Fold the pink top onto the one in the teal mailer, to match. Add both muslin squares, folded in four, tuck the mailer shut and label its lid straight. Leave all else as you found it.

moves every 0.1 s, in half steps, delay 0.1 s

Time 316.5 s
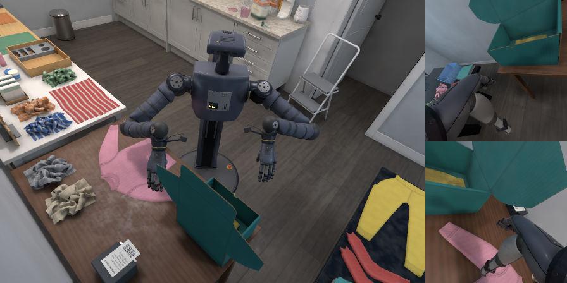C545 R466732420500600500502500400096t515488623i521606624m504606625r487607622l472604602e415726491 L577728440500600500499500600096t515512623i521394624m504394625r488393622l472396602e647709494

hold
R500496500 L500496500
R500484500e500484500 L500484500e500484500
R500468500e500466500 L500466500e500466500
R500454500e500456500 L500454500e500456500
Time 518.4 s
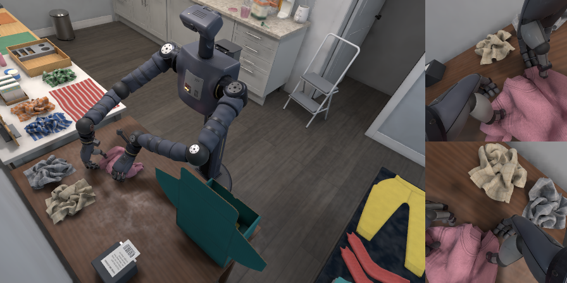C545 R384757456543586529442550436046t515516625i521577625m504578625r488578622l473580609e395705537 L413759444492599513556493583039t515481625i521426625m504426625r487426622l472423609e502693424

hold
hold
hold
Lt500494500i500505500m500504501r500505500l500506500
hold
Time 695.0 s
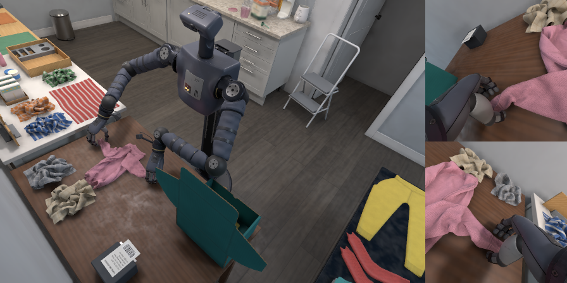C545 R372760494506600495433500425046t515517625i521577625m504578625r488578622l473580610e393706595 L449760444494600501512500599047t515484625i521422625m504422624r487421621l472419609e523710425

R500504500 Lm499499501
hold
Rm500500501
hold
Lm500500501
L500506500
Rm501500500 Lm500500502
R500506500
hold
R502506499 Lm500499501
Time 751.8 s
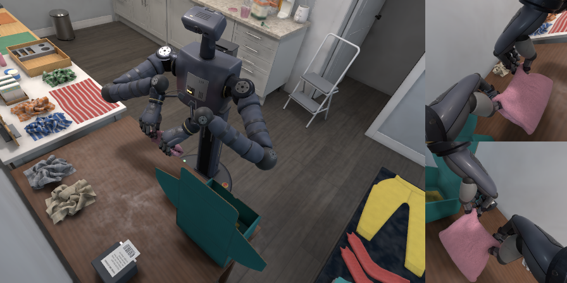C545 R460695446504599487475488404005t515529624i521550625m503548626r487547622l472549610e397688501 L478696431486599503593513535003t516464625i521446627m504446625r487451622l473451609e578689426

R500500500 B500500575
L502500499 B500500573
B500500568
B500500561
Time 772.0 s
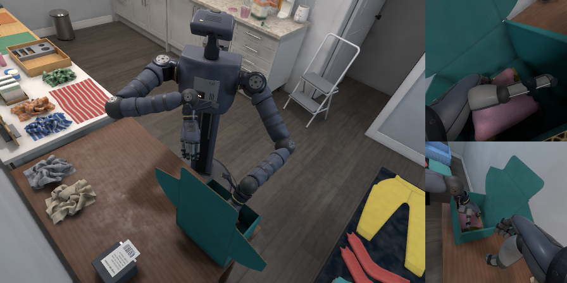C545 R500696430507599490509490401054t515512624i521581625m504581625r487582622l472584609e415673462 L532754385492600504566502575085t618495560i521396625m504394625r488393622l471396602e605707460

L492512493
L491514491
L493516490
L492516493
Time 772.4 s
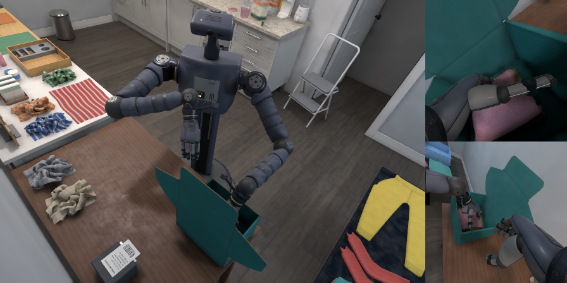C545 R500695430507599490509490401054t515512624i521581625m504581625r487582622l472584609e415673462 L530754383493600504566502575082t618495560i521396625m505399625r488393622l471396602e603707458

L492518493m499491500
L491518491507502496500
L491518491m499487499
L492520493
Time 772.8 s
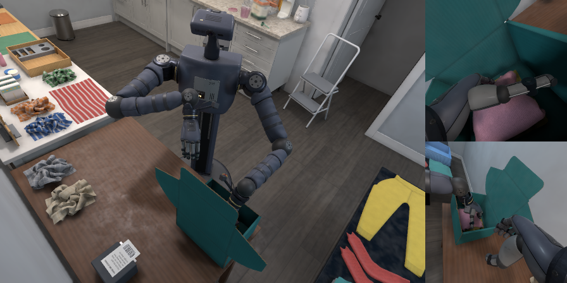C545 R500695431507599490509490401054t515512624i521581625m504581625r487582622l472584609e415673462 L529754382493600504567502575082t618495560i521396625m504399625r488393622l471396602e600707457

L496520496506500495500
Lm498489499
Lm499492500
Lm499496501
Lm500498501
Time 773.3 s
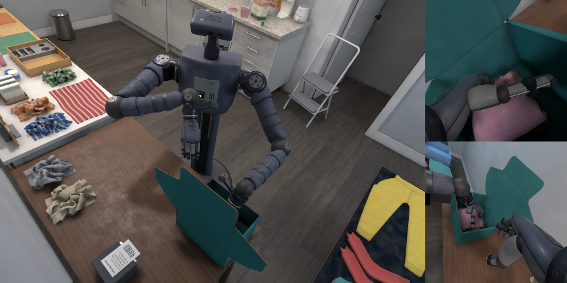C545 R500695431507599490509490401054t515512624i521581625m504581625r487582622l472584609e415673462 L528754381493600504566501575084t618495560i521396625m504396625r488393622l471396602e600707456

L500512500
L500500500509500495500
L500488500
L497478499
L501460502504502498500
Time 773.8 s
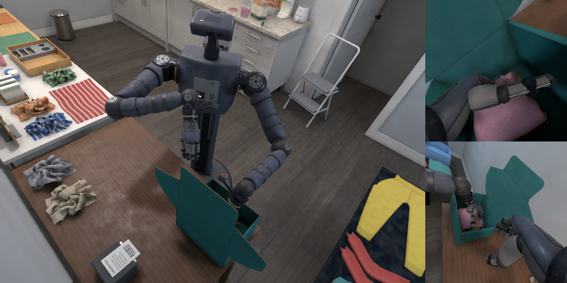C545 R499696430507599491509490401054t515512624i521581625m504581625r487582622l472584609e415673462 L528753381494600507566499575085t618495560i521396625m504394625r488393622l471396602e599706455

L505440506e512470489
L511426508501500497500
L509424509
L511430508499500498500
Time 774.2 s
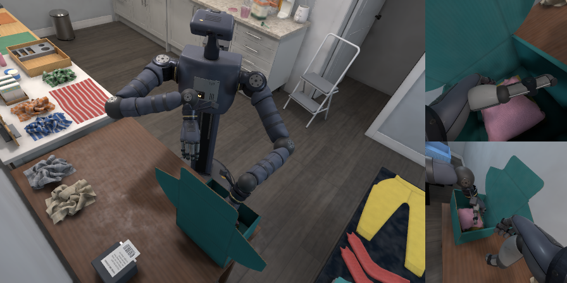C545 R500696430508599490509490401054t515512624i521581625m504581625r487582622l472584609e415672462 L529741382496600508567497574085t618495560i521396625m504393625r488393622l471396602e602701453

L510440506
L510446506
L510448506
L507458505
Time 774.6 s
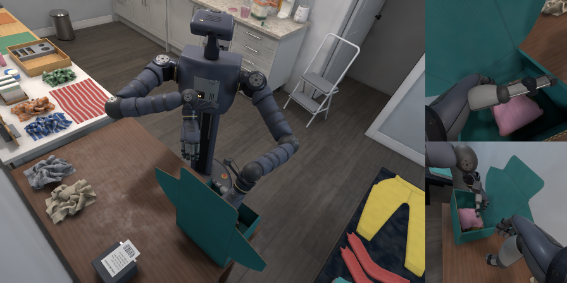C545 R500696430508599491509490401054t515512624i521581625m504581625r487582622l472584609e415672462 L531727383497600507567497574085t618495559i521396625m504393625r488393622l471396602e605696452

L504478503
hold
L500500500
hold
hold
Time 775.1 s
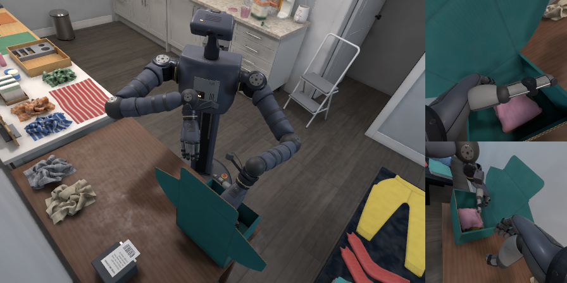C545 R500696430507599491509490401054t515512624i521581625m504581625r487582622l472584609e415672462 L532722384497600508567497574085t618495560i521396625m504393625r488393622l471396602e605694452

L500470513496504502500t494505512i500503501m500504500r500504500l501502501
L501438529492506506500t472513538i500512501m500512500r500512500l501508505
L502424535490508507500t443512554m500512500r500512500
L501430538492508506500t417503549i500510499m500512500r500512500l501506503
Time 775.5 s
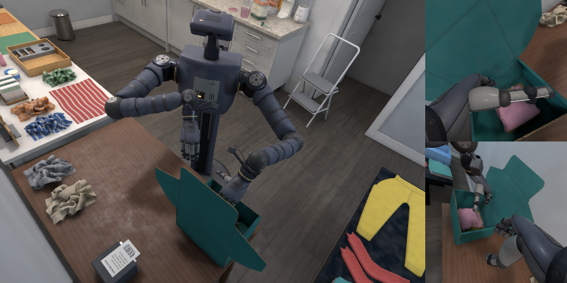C545 R500696430508599491509490401054t515512624i521581625m504581625r487582622l472584609e415672462 L532711389493600503570502572087t591507597i521407626m504403625r488403622l472403606e609691453

L494448546494504505500t424493528i500508499m500512500r500512500l501508503
L489468557497500504500i500510500m500512500r500512500l501509503
L486478565499500503500t481489501i500511500m500512500r500512500l501507502
L486478565499500503500t495491500i500505500m500505500r500505500l501507500
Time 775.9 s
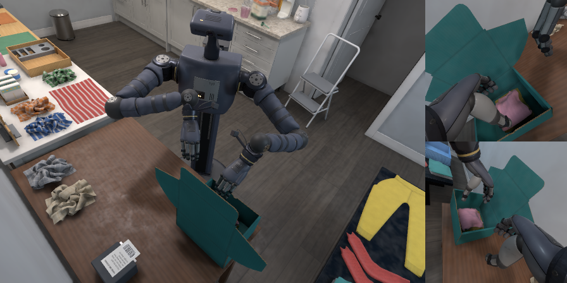C545 R499696430508599491509490401054t515512624i521581625m504581625r487582622l472584609e415672462 L530703400490600500571507570066t516499625i521418626m504418625r488418622l472413609e614690456

L486476565499498503500t499490500i500504500m500504500r500504500e519490511
L488478560t500489500l500504500e514486506
L492488538t500497500i500503500l500503500
Lt501484499i500510499m500506499
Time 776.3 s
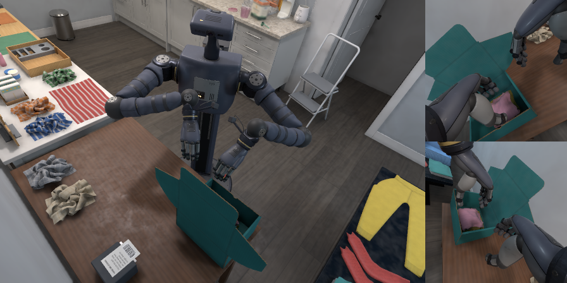C545 R500696430508599491509490401054t515512624i521581625m504581625r487582622l472584609e415673462 L528698412489599499570509571051t515488625i521422626m504421625r488422622l472418609e617688458

Lt500496500i501500500m500501500
Lt501485498i500505499m500503499
Lt499504500i500495500m500497500
hold
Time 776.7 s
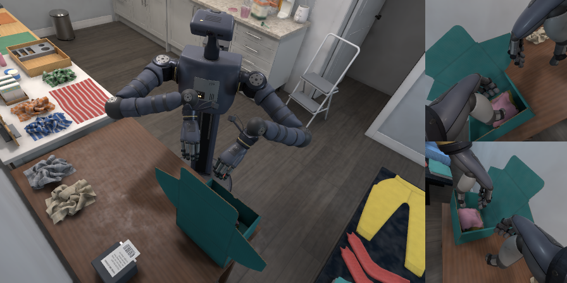C545 R500696430507599491509490401054t515512624i521581625m504581625r487582622l472584609e415672462 L528699412489599499570508571036t516477624i521427625m504424625r488422622l472420609e617688458

B500500497
Lt500503500 B500500488
B500500474
L496498500 B500500460
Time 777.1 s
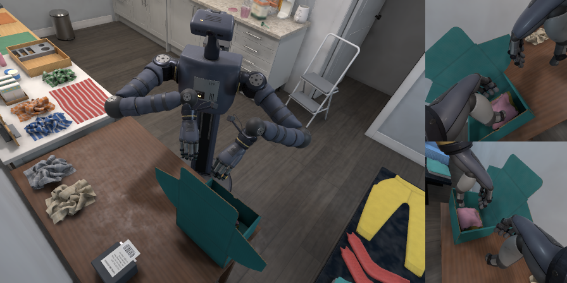C545 R497696430507599490507490401054t515512624i521581625m504581625r487582622l472584609e414672463 L525699412489599499572508569047t515484624i521423625m504422625r488422622l472420609e616688456

R494500501 B500500448
B500500439
L498500501 B500500432
B500500428
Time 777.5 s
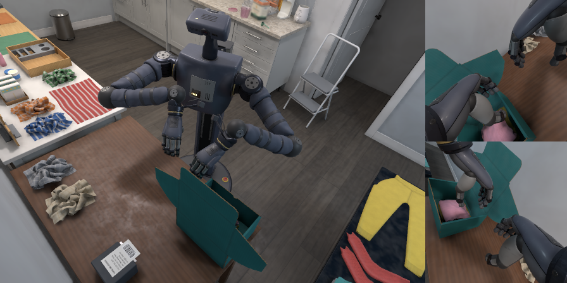C545 R476696435505599489488490401054t515512624i521581625m504581625r487582622l472584609e400673484 L500698412489599501583508554047t515484624i521423625m504422625r488422622l472420609e596688437

B500500425
L498500501 B500500425
B500500428
B500500434
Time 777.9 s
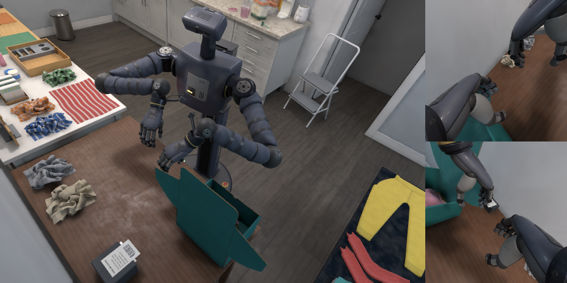C545 R452696446503599488466490407054t515512624i521581625m504581625r487582622l472584609e390673511 L470698418490599504594508534047t515484624i521423625m504422625r488422622l472420609e570688421

B500500441
B500500451
B500500462
L504500498 B500500475
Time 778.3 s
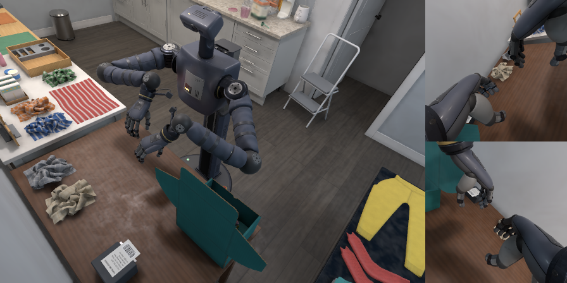C545 R439696455501599488453490412054t515512624i521581625m504581625r487582622l472584609e387673526 L453698425491599505597508521047t515484624i521423625m504422625r488422622l472420609e554688414

B500500489
R504498498 L505500497
hold
hold
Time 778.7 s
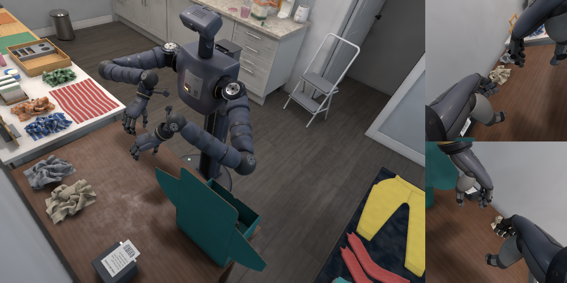C545 R437696458501599488450490414054t515512624i521581625m504581625r487582622l472584609e386673532 L450698426491599505598508518047t515484624i521423625m504422625r488422622l472420609e549688413

hold
hold
R459516503500494500500 L485512501500496500500
R421532504500490500500 L470526502500492500500
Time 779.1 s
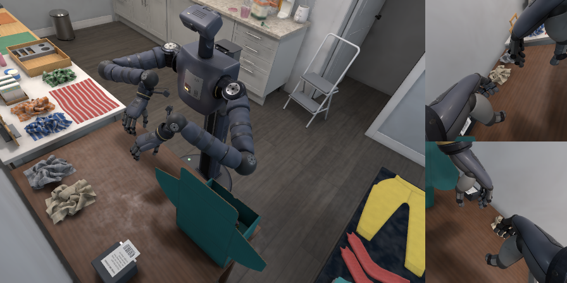C545 R434697457501599488452490413054t515512624i521581625m504581625r488582622l472584609e385673535 L449699426490599505598508519047t515484624i521423625m504422625r488422622l472420609e548688413

R401540508501488497500 L461532506500492500500
R402540509501488497500 L459530507500492500500
R405540508500488500500 L463528503500492500500
R410538503500488500500 L464530500498492501500
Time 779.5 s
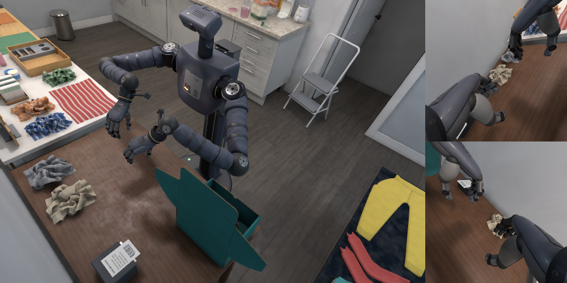C545 R413705459503599489460491409054t515512624i521581625m504581625r488582622l472584609e380679554 L441706427490599505597508525047t515484624i521423625m504422625r488422622l472420609e541692414

R417540490500490500500 L454536489498492501500
R424542478500494500500e498508523 L441540481500494500500
R427544472500494500500 L434544475500496500500
R427544472500494500500 L435544473500496500500
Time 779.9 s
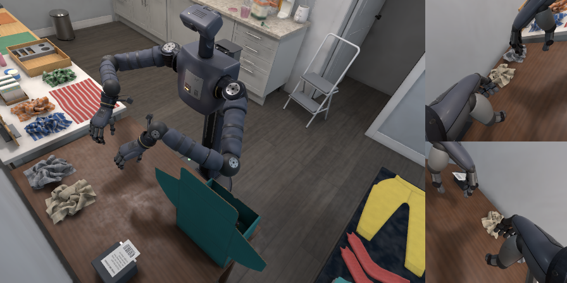C545 R396714455504599490466492406054t515512624i521581625m504581625r487582622l472584609e379681560 L429714424490599504595508529047t515484624i521423625m504422625r488422622l472420609e531696416

R430544473500494500500 L436544474499494503500
R430542473498494501500 L436540474499494503500
R430542473498494501500 L436542474500496500500
R433540473498494501500 L438540475500496500500
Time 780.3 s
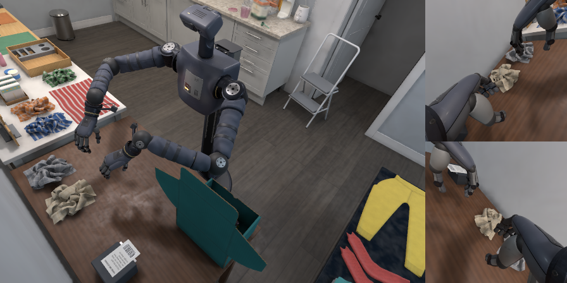C545 R380724449504599490471492405054t515512624i521581625m504581625r487582622l472584609e380684558 L415724418490599504594508533047t515484624i521423625m504422625r488422622l472420609e520699419

R458524483 L461524486
L488506495
hold
hold
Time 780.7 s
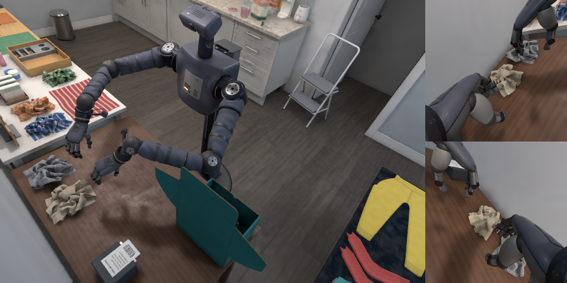C545 R375727447504599489472491404054t515512624i521581625m504581625r487582622l472584609e381685556 L410727416490599504594508534047t515484624i521423625m504422625r488422622l472420609e516700421

hold
hold
R499502498 L497500499
R499502498 L499500498
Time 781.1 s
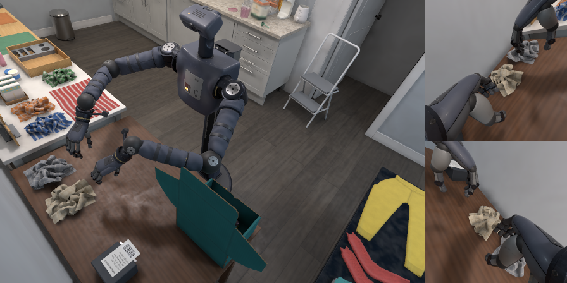C545 R375727447504599489472491404054t515512624i521581625m504581625r487582622l472584609e381685556 L409727416490599504594508534047t515484624i521423625m504422625r488422622l472420609e516700421

hold
hold
hold
R486524476504498498500t500505500i500495500m500495500r500495500l500495500 L473526482499492498500t500497500i500501500r500502500l500501500
R470550450508498498500 L448552464500484496500t501489499i500505500m500502500
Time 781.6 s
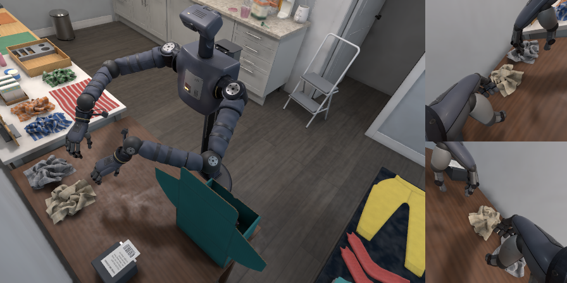C545 R374728447504599489472491404054t515512624i521581625m504581625r488581622l472584609e382686553 L409728415490599504593508534047t515484624i521423625m504422625r488422622l472420609e513700422

R464566438508500498500t500501500i500499500m500499500 L435566455504480494500t500495500i500502500m500501500r500501500
R464562442506500499500t500511499i500495499m500498499 L437564456504482494500t500502500m500502500
R477550458504500500500t500501500i500499500m500499500 L456550471500486496500i500498500
R489534474503500501500t500509499i500495499m500497499 L474534484499490498500
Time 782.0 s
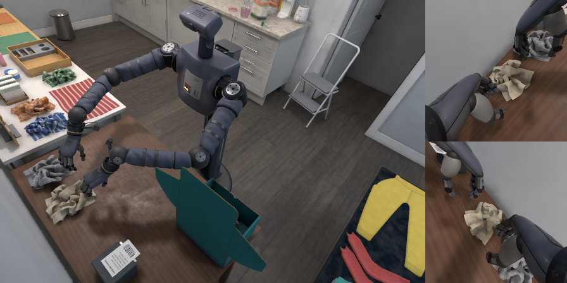C545 R367741434507600495473497404041t515520624i521576625m504577625r488577622l472579609e388689537 L396741406494600505589503546041t515480624i521425625m504424625r488423622l472421609e499699429

R494530483503500501500t500496501i500501501m500500501 L481530489499492498500
R493530481 L480530488501494497500
R490534480502500499500 L478532487501494497500
R491532482504500498500t500498500 L480530488501494497500
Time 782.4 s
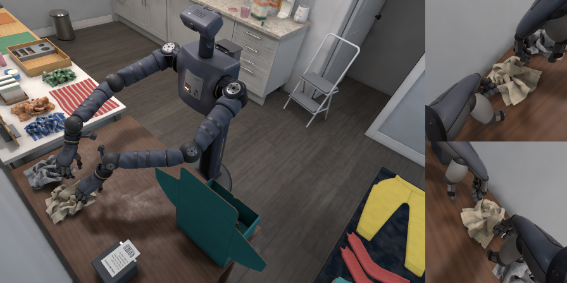C545 R366748430507600497473499404043t515518625i521576626m504576626r488577622l472579609e393691529 L391748404496600505586501551044t515483624i521424625m504424625r488423622l472421609e491698434

R496518488 L487518493
hold
hold
hold
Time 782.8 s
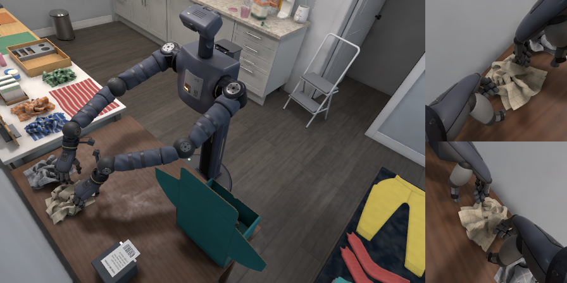C545 R365751428508600499473501404044t515517624i521576626m504576626r488577622l472579609e396691525 L389751402497600506585500553044t515483624i521424625m504424625r488423622l472421609e488697436

hold
hold
L503500501
hold
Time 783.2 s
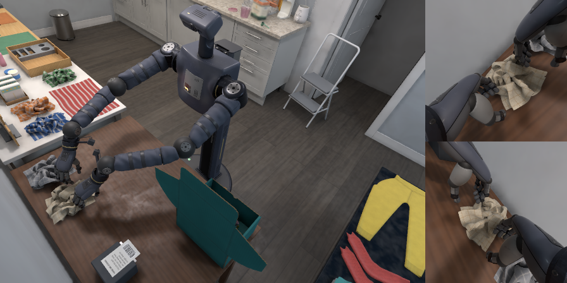C545 R365751428507600499473501404044t515517624i521576626m504576626r488577622l472579609e395691525 L389751403497600506585500553044t515483624i521424625m504424625r488423622l472421609e488697436

hold
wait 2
Lt500503501i500496501m500504498r500501500
Lt500512502i498486502m500519488r500514494l501507500
Lt500522500i496477500m501527472r501533475l505527491
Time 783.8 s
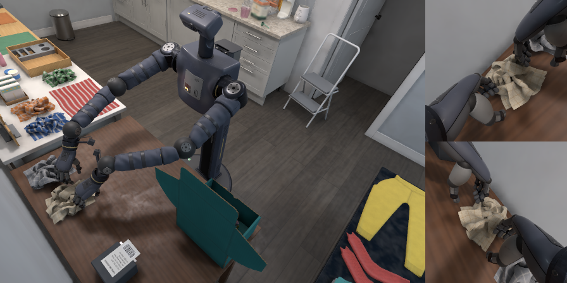C545 R365751428507600499473501404044t515517624i521576626m504576626r488577622l472579609e395691525 L389751403497600506585500553044t515483624i521423625m504425624r488423622l472421609e488697436

Lt500524498i495477497m502526458r502534456l506537473
Lt500518497i496485497m502513464r501519458l504530457
Lr501505474l502513465
Lm500500492r501500490l501502481
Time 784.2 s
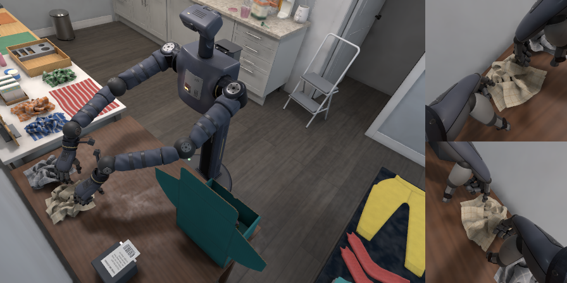C545 R365751428507600499473501404044t515517624i521576626m504576626r488577622l472579609e395691525 L390751403497600506585500553067t515509624i516397624m506456582r489460580l478459582e488697436

Ll500500492
Lr500500498l500500496
Rt500497501i500504501m500495498r500499499 Lr500500498l500499497
Rt500488501i498514501m500482487r500486494l501493500 Lr500500498l501500498
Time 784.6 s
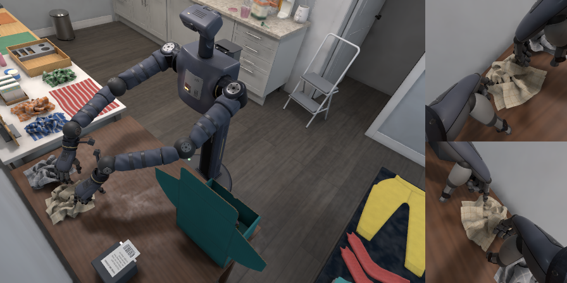C545 R365751428507600499473501404044t515517624i521576626m504576626r488577622l472579609e395691525 L390751403497600506585500553072t515512623i515395624m506456574r490460570l478461561e488697436

Rt500478500i496523499m501470468r501470478l504473491 Lr500500498
Rt500475498i495523497m502475458r502467458l506463473 Lr500500498
Rt500482497i496516497m502486467r503480455l505470457
Ri498507498m501499483r501493471l502487462
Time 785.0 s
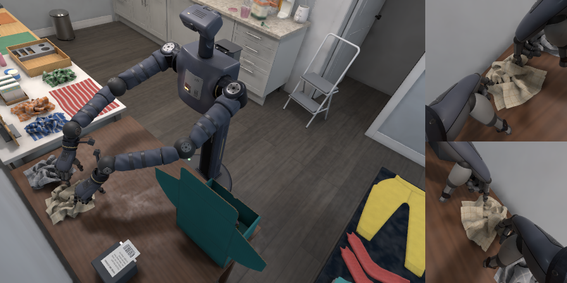C545 R365751428507600499473501404065t515493624i516602625m506545587r490542588l478545591e395691525 L390751403497600506585500553072t515512623i515395624m506456574r490460567l479461559e488697436

Rm500499492l501497481
Rr500500498l501500495
Rm500499497r500500498l501500498
Rr500500498
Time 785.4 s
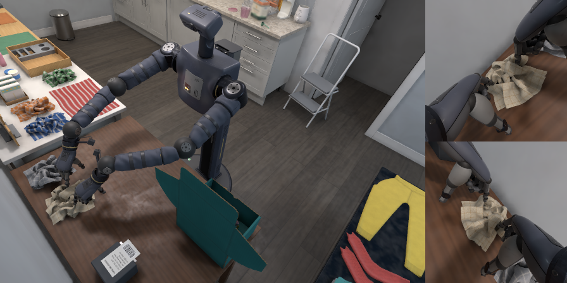C545 R365751428507600499473501404070t515488623i515603625m506543575r490540569l479538562e395691525 L389751403497600506585500553072t515512623i515395624m506456574r490460567l479461559e488697436

Rr500500498l500500498
Rr500500498
Rl500500499
Rr500501499
Rl500501499
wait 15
R500500500500504500500t500508502i500497501 L501500497t500492501i500503501
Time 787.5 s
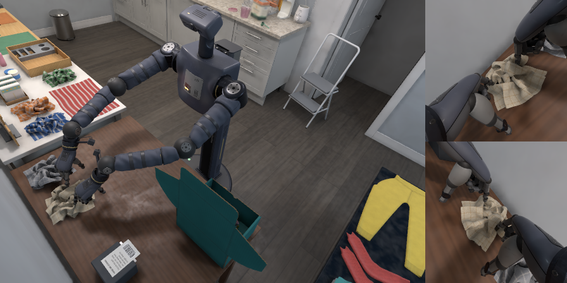C545 R365751428507600499473501404070t515488623i515603625m506544574r490540566l479539560e395691525 L390751403497600506585500553072t515512623i515395624m506456574r490460567l479461559e488697436

R500500500499508498500t500518502i500488501 L502500495501500502500t500484502i500511502
R500500500499508498500 L501498493t500485501i500511501
R500500500499508498500t500512500i500490499 L501500493t500488500i500513500
R499500498499508498500t500510499i500491499 L501498493503500501500t500489500i500511500
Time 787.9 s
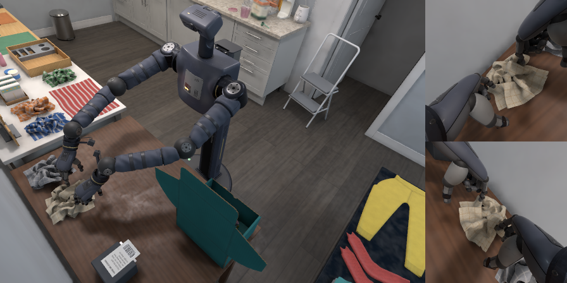C545 R365751428508600498468500405046t515506625i515590626m506544574r490540566l479539560e395691526 L390751401496600506585500553049t515496625i515408625m506456574r490460567l479461559e488697436

R499500498499508498500t500512500i500489500 L501498493t500487500i500512500
R501500497499508498500t500511500i500487500e496494502 L501500493501502502500t500488500i500512500
R500500500499508498500t500504500i500495500 L499500494t500497500i500511500
R500498500498508501500t501517497i501483497m500500498r500500498l500500498 L501500493t500498500i500505500
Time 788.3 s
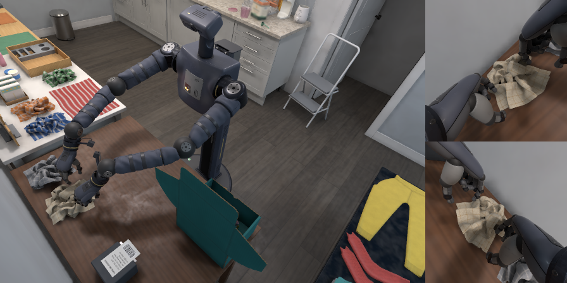C545 R365751428509599496462500408028t515517624i515577625m506544574r490540566l479539560e394691526 L390751400495600507585500552028t515483625i515423625m506456574r490460567l479461559e488696436

R500500500499508498500t500502500i500497500m500500501r500499500l501500500 L500498496503500501500t500498500i500503500
R500500500499508498500t500503500i500495500m500500501r500499500 L502500495
R499500498499508498500t500494501i499505501m500500501r500500501l500500501 L501498493t500497499i500506499
R499500498499508498500 L501500493t501489498i501513498m500500497r500500497l500499498
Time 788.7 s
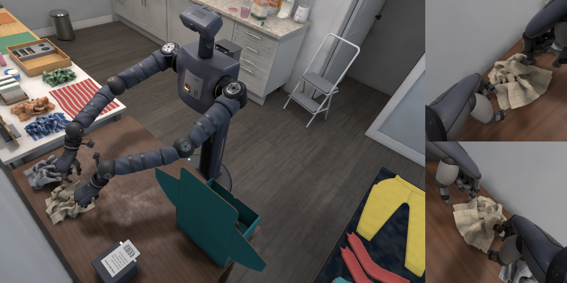C545 R364751427510599495456500410021t515522624i515572625m506543574r490540566l479539559e394691527 L390751398495600508585500552024t515481624i515426625m506456574r490460567l479461559e487695436

R500502500499508498500 L501502493501502502500t500499500i500499500m500501500r500499500l500499500
R502508499500506500500 L500508496t500502501m500500501l500500501
R499514498500504500500 L498514496500500500500i499493501r500500501
R501516497500504500500 L497518499
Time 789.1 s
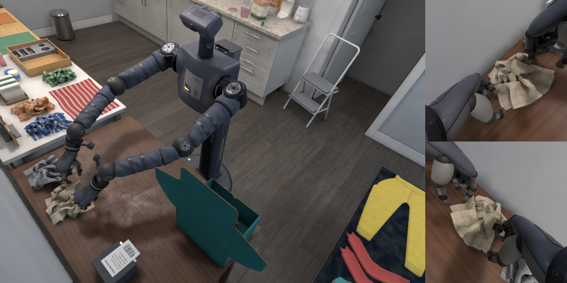C545 R364753427510599494452500412024t515520624i515574625m506543574r490540566l478539560e395691526 L390753397494599509586500551023t515479625i515426625m506456574r490460566l479461559e486695437

R501518497500504500500 L499518498t500501500
R501518497500504500500 L497518499
R499518498500504500500 L499518498
R499516498 L497516499
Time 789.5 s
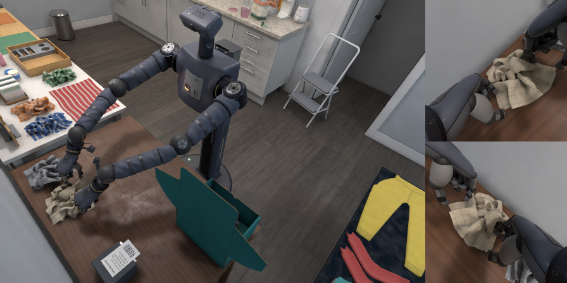C545 R364757426510599494449500414024t515520624i515574625m506543574r490540566l478539560e397693525 L389757397494599509586500552024t515480625i515426625m506456574r490460566l479461560e483694439

R499516498500502500500 L497516499
hold
L500502500
R501500502
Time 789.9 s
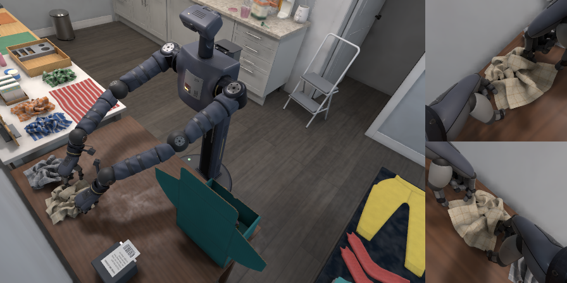C545 R364759426511599494449500414024t515520624i515574625m506543574r490540566l478539560e398694524 L389759397494599509586500551024t515480625i515426625m506456574r490460566l479461560e481693441

hold
hold
R500502500 L500502500
hold
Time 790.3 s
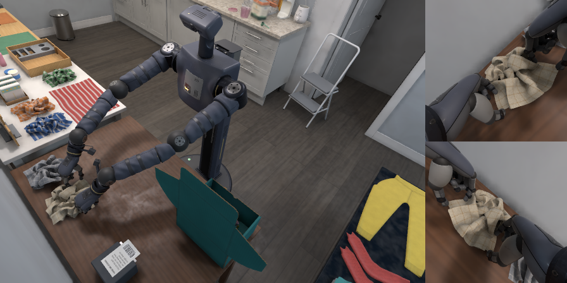C545 R364759426510599494449500414024t515520624i515574625m506543574r490540566l478539560e398694524 L389759397494599509586500552024t515480625i515426625m506456574r490460566l479461560e481693442

R502502499 L500502500
R500504500 L500504500
R500506500 L499506503
hold
